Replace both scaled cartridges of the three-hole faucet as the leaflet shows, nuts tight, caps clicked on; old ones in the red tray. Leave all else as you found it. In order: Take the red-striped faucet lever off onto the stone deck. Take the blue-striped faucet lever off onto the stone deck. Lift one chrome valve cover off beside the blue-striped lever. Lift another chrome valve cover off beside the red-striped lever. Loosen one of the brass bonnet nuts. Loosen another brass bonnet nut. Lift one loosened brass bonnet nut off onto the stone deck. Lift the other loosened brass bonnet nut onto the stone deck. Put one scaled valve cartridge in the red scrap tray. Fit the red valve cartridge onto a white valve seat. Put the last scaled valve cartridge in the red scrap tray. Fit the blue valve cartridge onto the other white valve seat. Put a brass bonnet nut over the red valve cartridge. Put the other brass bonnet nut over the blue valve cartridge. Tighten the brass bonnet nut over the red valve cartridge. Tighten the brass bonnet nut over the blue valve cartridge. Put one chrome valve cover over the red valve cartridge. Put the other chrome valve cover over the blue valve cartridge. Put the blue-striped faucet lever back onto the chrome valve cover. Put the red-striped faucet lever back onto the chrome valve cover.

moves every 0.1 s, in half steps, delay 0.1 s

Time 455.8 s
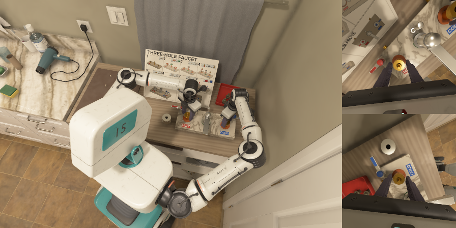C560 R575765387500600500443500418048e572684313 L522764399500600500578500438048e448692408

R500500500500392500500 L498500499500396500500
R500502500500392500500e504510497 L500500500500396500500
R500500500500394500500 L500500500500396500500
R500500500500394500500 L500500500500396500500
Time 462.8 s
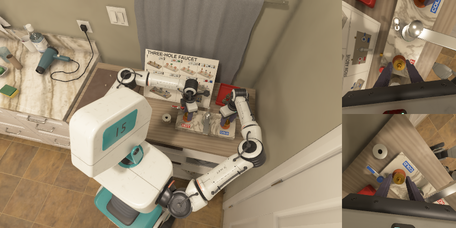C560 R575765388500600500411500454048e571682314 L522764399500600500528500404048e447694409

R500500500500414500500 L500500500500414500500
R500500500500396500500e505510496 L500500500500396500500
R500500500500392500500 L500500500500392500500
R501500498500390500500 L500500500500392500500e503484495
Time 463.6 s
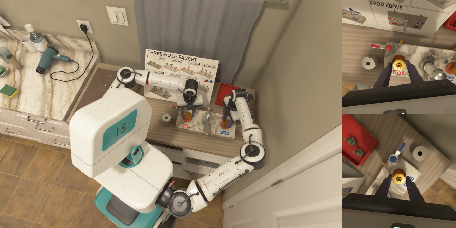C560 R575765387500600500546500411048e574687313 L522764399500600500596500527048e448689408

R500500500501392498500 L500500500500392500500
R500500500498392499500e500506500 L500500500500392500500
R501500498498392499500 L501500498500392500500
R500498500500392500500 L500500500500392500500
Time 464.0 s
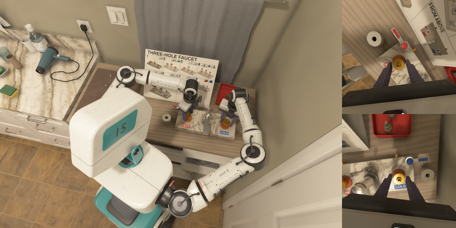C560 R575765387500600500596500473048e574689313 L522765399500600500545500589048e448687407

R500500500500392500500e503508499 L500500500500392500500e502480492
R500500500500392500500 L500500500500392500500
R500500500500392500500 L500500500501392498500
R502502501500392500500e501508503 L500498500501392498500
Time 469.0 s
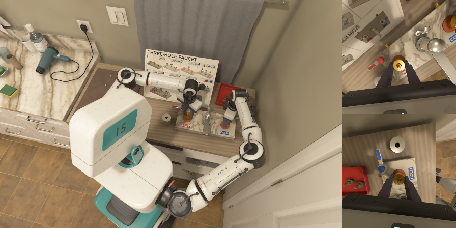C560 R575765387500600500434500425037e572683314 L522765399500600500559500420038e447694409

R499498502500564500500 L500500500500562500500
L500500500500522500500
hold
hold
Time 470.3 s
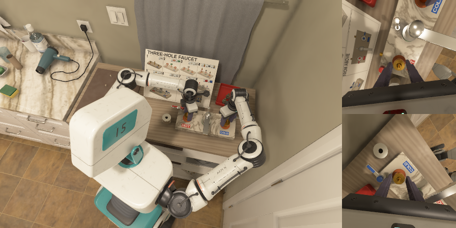C560 R575765388500600500418500443048e572684314 L522765399500600500540500408048e447694409

R500500500500392500500 L500500500500392500500
R500500500500390500500 L498500499500392500500
R501502498500392500500e505510496 L500500500500392500500e500484496
R500500500500392500500 L500500500500392500500
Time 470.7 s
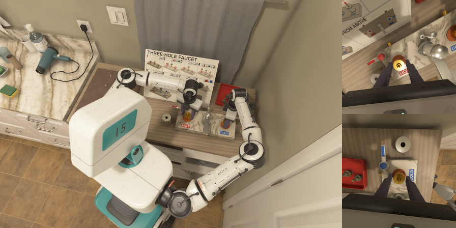C560 R575765388500600500486500401048e573686313 L522765399500600500594500465048e448691408

R500500500500392500500 L500498500498392499500
R500502500500392500500e504508497 L500498500498392499500
R500500500500392500500 L500500500500392500500
R500498500500392500500 L500500500500392500500
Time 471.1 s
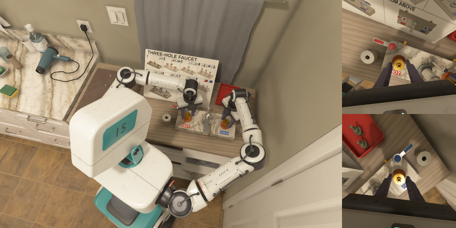C560 R575765388500600500563500422048e574688313 L522765399500600500589500546048e448689408

R500500500500392500500e502508501 L500500500500392500500
R500502500501392498500 L500500500500392500500
R500500500501392498500 L500500500500392500500e502480492
R501500498500392500500 L501500498500392500500
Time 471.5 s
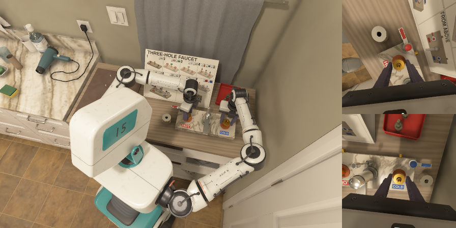C560 R575765388500600500600500494048e575691312 L522765399500600500526500596048e448686406

R500500500500392500500e501504503 L500500500500392500500
R500500500498392499500 L500500500500392500500
R499498502501392498500 L500498500500392500500
R500500500500392500500e501504498 L500500500500392500500
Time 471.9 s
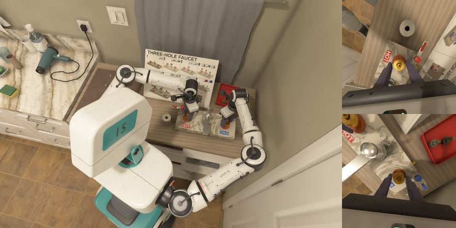C560 R575765388500600500572500569048e575692312 L522765399500600500447500585048e448682405

R501502498500392500500 L500500500502392501500
R499500502500390500500 L500500500500392500500
R500500500500392500500e501504498 L500500500500392500500
R500500500500392500500 L500500500500392500500
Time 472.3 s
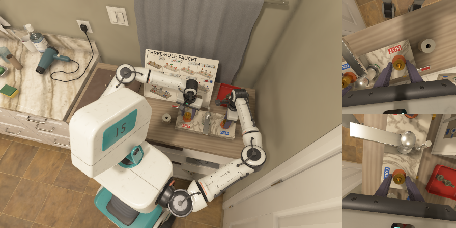C560 R575765387500600500497500600048e575694313 L522765399500600500402500518048e449679403

R500500500501392498500 L500500500500392500500
R502500501500392500500 L500500500500392500500e508476482
R500500500500392500500e500500500 L500500500500392500500
R500500500500416500500 L500498500500416500500
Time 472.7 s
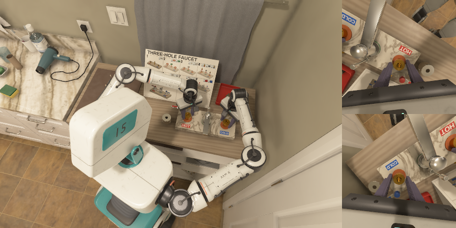C560 R575765388500600500425500566048e576695313 L522765399500600500420500440048e450674399

R500500500500460500500 L500498500500462500500
L500500500500492500500
R500500500
hold
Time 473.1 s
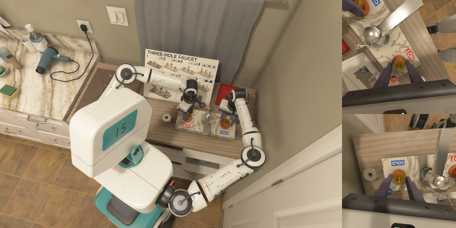C560 R575765388500600500409500542048e576695313 L522765399500600500440500420048e451673399

R500500500500500500460 L500500500499500502460
R500500500500500500460 L500502500499500502460
R500500500500500500460 L500502500500500500460
hold
R500500500500500500462 L500498500500500500461
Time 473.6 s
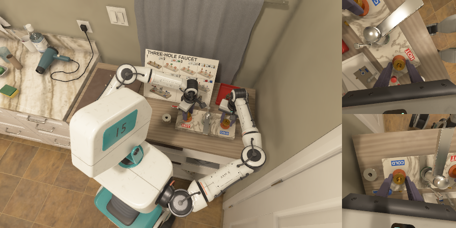C560 R575765388500600500409500542038e576695313 L522765399500600500440500420037e451673399

hold
R500500500500526500500 L500500500501526498500
R500500500500570500500 L500500500500570500500
R500500500500598500500e499492497 L500500500500598500500
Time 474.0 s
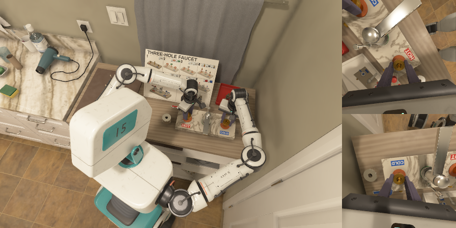C560 R575765388500600500417500556038e576695313 L522765399500600500428500430037e450675400

R500500500500606500500 L500500500500606500500
R500500500500608500500 L500500500500608500500
R500500500500608500500e498492499 L500500500500608500500
R500500500500608500500 L500500500500608500500
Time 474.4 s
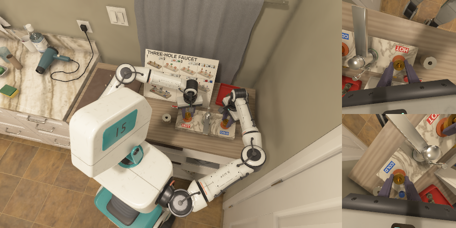C560 R575765388500600500483500599038e575693313 L522765399500600500400500504037e449679403

R500500500500608500500 L500500500500608500500
R500500500500608500500e498492499 L502500501500608500500
R500500500500608500500 L502500501500608500500
R500500500500608500500 L502500501500608500500
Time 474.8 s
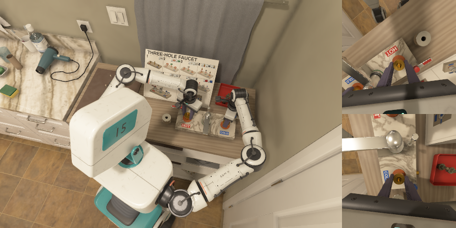C560 R575765388500600500561500579038e575692313 L522765399500600500435500576037e448683405

R500500500500610500500e498490499 L502500501500608500500
R500500500500610500500 L502500501500608500500
R500500500500608500500 L502500501500608500500
R500500500500608500500e497488498 L502500501500608500500
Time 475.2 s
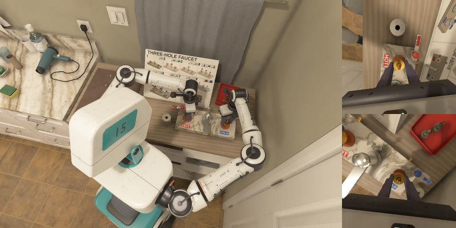C560 R575765388500600500600500508038e575691313 L522765399500600500512500599037e448687407

R500500500500608500500 L502500501500608500500e499508502
R500500500500608500500 L500500500500608500500
R500500500500608500500 L501500498500610500500
R500500500500608500500e497490501 L501500498500610500500
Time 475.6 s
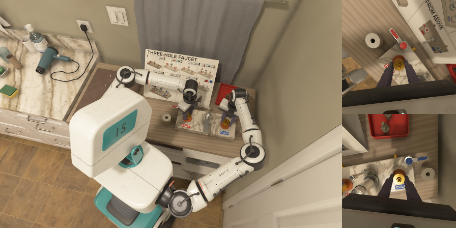C560 R575765388500600500574500433038e574689313 L522765399500600500581500558037e447690408

R500500500500608500500 L501500498500608500500
R500500500500608500500e495486502 L501500498500608500500
R500500500500608500500 L500500500500608500500
R500500500500608500500 L500500500500608500500
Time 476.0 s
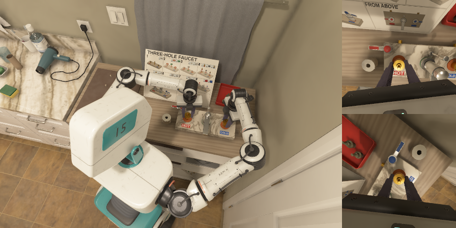C560 R575765388500600500501500400038e573686313 L522765399500600500598500479037e447692409

R500500500500610500500e495486502 L500500500500608500500
R500500500500610500500 L500500500500608500500
R500500500500608500500e493484501 L500500500500608500500
R500498500500582500500 L500500500500584500500
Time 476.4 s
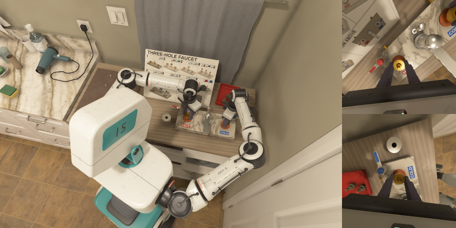C560 R575765387500600500426500432038e572683314 L522765399500600500551500414037e447695409

R500498500500540500500 L500500500500540500500
hold
hold
hold
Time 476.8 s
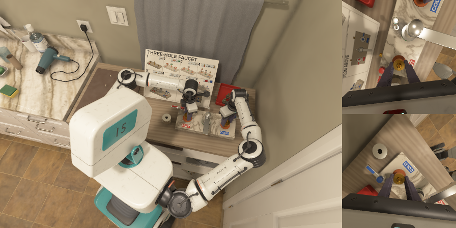C560 R575765387500600500411500455038e572683314 L522765399500600500526500403037e447695409

hold
hold
R499496502
hold
hold
R499496502500500500511 L500498500500500500511
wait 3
R501502498500476500500 L500502500500476500500
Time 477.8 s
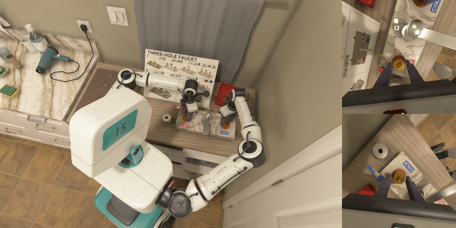C560 R575765388500600500411500455049e571682314 L522765399500600500526500403048e447695409

R501502498500432500500 L500502500500432500500
R501502498500402500500e506510497 L500500500500402500500e503486495
R500502500500392500500 L500500500500394500500
R500500500500390500500 L498500499500392500500
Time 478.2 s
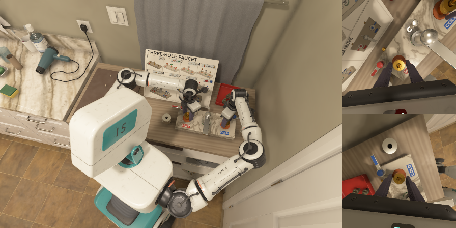C560 R575765388500600500447500415049e573685313 L522765399500600500572500430048e447693409

R501500498500392500500e505508496 L500500500500392500500
R500500500500392500500 L500500500500392500500
R497500501498392499500 L500500500500392500500
R500502500498392499500e502510501 L500500500500392500500
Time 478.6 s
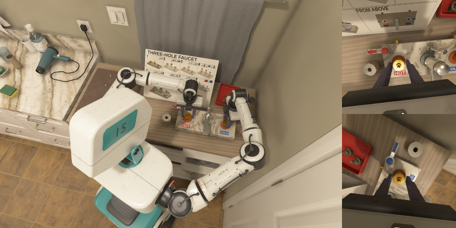C560 R575765388500600500527500404049e574688313 L522765399500600500600500506048e448691408

R500500500500392500500 L500500500498392499500
R500500500500392500500 L500498500498392499500e500482496
R500500500500392500500 L500500500500392500500
R501500498500392500500e503506499 L500500500500392500500
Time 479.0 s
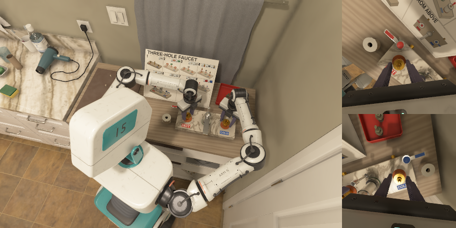C560 R575765388500600500589500455049e575690313 L522765399500600500563500577048e448688407

R501500498500392500500 L498500499500392500500
R499500502500392500500 L500500500500392500500
R500502500501392498500e502506501 L501500498500392500500
R500500500501392498500 L500500500500392500500
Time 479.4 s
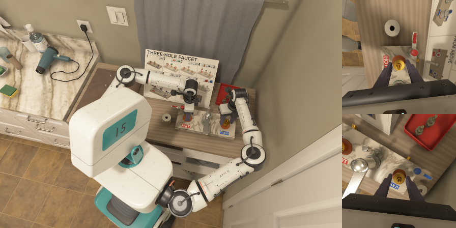C560 R575765388500600500594500535049e575692313 L522765399500600500486500599048e448685406

R500498500500392500500 L500500500500392500500
R500500500500392500500e501502498 L500500500500392500500
R500502500500392500500 L500500500500392500500
R500500500500392500500 L500498500500392500500e505476487
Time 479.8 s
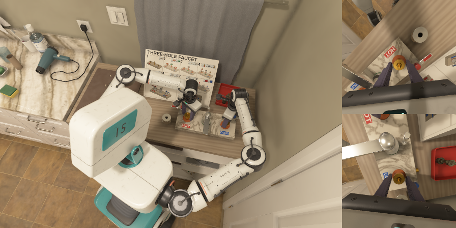C560 R575765388500600500538500593049e575693313 L522765399500600500418500557048e448682405

R500500500500392500500 L500500500500392500500
R500498500501392498500e502502497 L500500500500392500500
R500500500501392498500 L498500499500392500500
R500500500500392500500 L500500500500392500500
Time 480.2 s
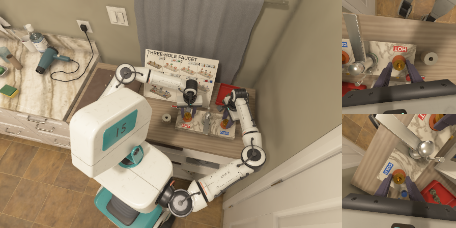C560 R575765388500600500457500590049e576694312 L522765399500600500403500477048e449677402

R500502500500392500500e502508501 L500500500499392502500
R502500501500416500500 L502498501500416500500
R500500500500460500500 L500500500500460500500
hold
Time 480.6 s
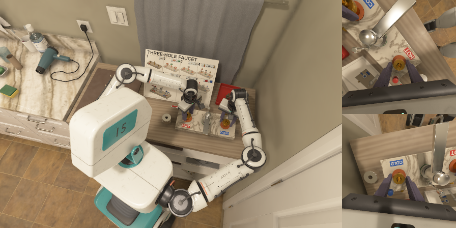C560 R575765388500600500410500543049e576696312 L522765399500600500439500421048e450674399

hold
hold
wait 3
R500502500
hold
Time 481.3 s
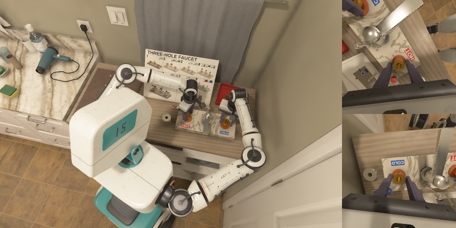C560 R575765388500600500409500542049e576696312 L522765399500600500439500420048e450674399

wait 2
R500500500500500500460 L500500500500500500460
R500500500500500500460 L500500500500500500460
R500500500500500500460 L500500500500500500460
L500500500500500500462
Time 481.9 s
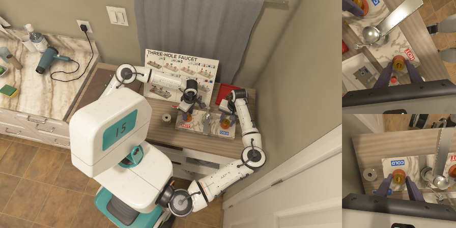C560 R575765388500600500409500542049e576696312 L522765399500600500439500420038e450674399

hold
R500500500500500500490
R500500500500524500490 L500500500500524500500
R500500500500566500490e498492499 L500500500500566500500
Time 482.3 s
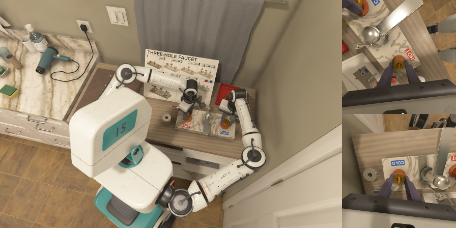C560 R575765388500600500410500544038e576696312 L522765399500600500437500422038e450674400

R500500500500594500500 L500500500500596500500
R500500500500604500500 L500500500500604500500
R500500500500606500500e498490499 L500500500500604500500
R500500500500606500500 L500500500500606500500
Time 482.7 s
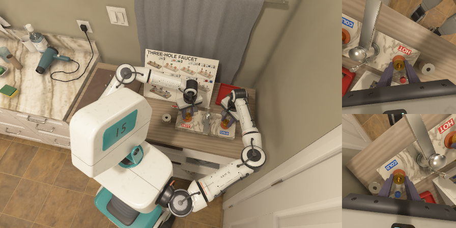C560 R575765388500600500461500592038e576694312 L522765399500600500402500481038e449679403

R500500500500606500500 L500500500500606500500
R500500500500604500500e498494499 L500500500500604500500
R500500500500604500500 L500500500500604500500
R500500500500606500500 L500500500500606500500
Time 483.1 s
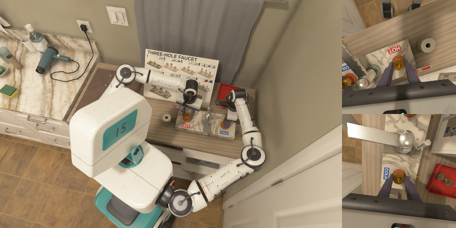C560 R575765388500600500539500592038e575693313 L522765399500600500418500558038e448683405

R500500500500606500500e498490499 L500500500500606500500e497510505
R500500500500606500500 L500500500500606500500
R500500500500606500500 L500500500500606500500
R500500500500604500500e497490501 L500500500500604500500
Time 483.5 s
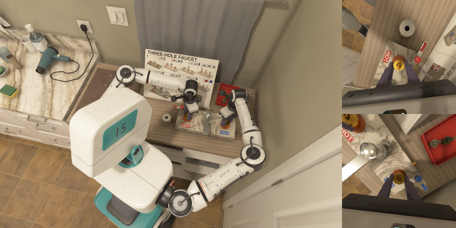C560 R575766388500600500594500535038e575692313 L522765399500600500486500599038e448686406

R500500500500604500500 L500500500500604500500
R500500500500606500500 L500500500500606500500
R500500500500606500500e497488498 L500500500500606500500
R500500500500606500500 L500500500500606500500
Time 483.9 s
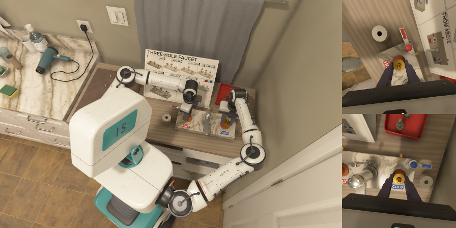C560 R575766388500600500590500457038e574689313 L522765399500600500561500579038e447689408

R500500500500606500500 L500500500500604500500
R500498500500604500500e496488503 L500500500500604500500
R500498500500604500500 L500500500500606500500
R500498500500606500500 L500500500500606500500
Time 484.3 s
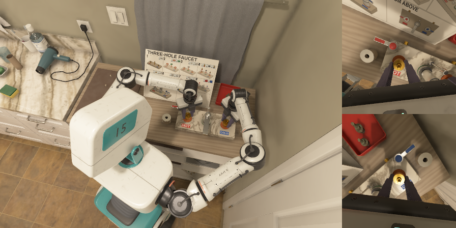C560 R575766388500600500532500405038e574687313 L522765399500600500599500512038e447692408

R499498502500606500500e495488502 L501500498500608500500e502504501
R500498500500608500500 L501500498500610500500
R500498500500586500500 L500500500500586500500
R500500500500544500500 L500500500500542500500
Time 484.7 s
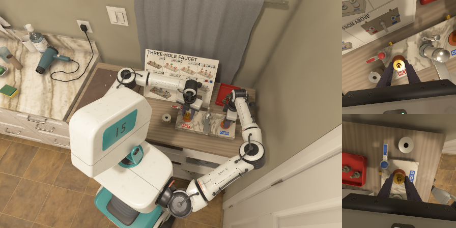C560 R575766388500600500458500409039e573686314 L522765399500600500579500439037e447693409

hold
hold
R500500500500502500529 L500500500500506500529
hold
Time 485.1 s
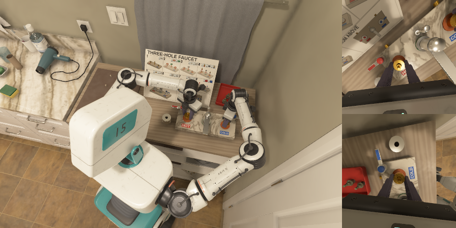C560 R575766388500600500448500414038e573686314 L522765399500600500574500432038e447694409

hold
hold
hold
hold
